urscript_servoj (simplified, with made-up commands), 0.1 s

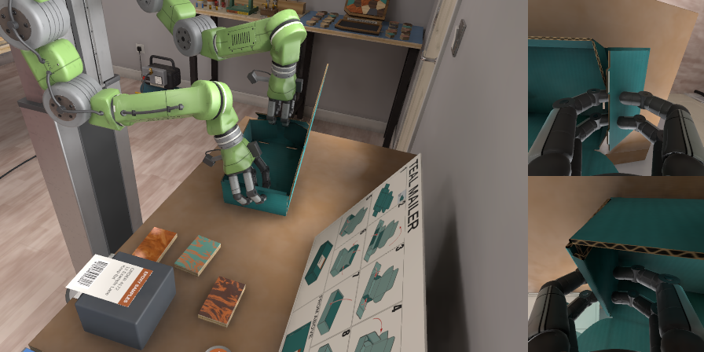R joints -11 -16 20 100 151 89 71, 503 -130 43, 48 4 -88, -7 100 1, 5, tips 19 -17 132, 18 4 129, -18 1 127, -18 -20 133. L joints -20 -8 55 64 104 153 45, 474 105 125, -1 20 -98, -8 98 20, 1, tips 18 11 126, 18 -6 133, -18 -5 133, -18 9 125. Torso joints 826. Base. Camera 708 -793 593, -23 78 -58, 94 33 6
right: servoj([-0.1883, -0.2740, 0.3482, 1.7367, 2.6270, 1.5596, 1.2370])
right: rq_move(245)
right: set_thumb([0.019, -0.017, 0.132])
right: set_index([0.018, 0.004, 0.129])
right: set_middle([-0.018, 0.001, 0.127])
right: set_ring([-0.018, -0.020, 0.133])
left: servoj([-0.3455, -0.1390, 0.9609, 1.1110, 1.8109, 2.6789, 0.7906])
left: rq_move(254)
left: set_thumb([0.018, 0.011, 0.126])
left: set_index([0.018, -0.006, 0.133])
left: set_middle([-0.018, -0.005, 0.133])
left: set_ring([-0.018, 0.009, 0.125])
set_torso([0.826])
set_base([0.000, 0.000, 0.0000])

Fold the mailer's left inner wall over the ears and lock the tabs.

right: servoj([-0.2273, -0.2729, 0.3480, 1.7361, 2.6070, 1.5609, 1.2582])
right: rq_move(255)
right: set_thumb([0.018, 0.006, 0.116])
right: set_index([0.018, -0.017, 0.110])
right: set_middle([-0.018, -0.016, 0.111])
right: set_ring([-0.018, 0.017, 0.107])
left: servoj([-0.3678, -0.1186, 0.9416, 1.1059, 1.8273, 2.6813, 0.8088])
left: rq_move(255)
left: set_thumb([0.018, -0.007, 0.119])
left: set_index([0.018, 0.019, 0.106])
left: set_middle([-0.018, 0.019, 0.107])
left: set_ring([-0.018, -0.017, 0.113])
set_base([0.000, 0.000, -0.0005])
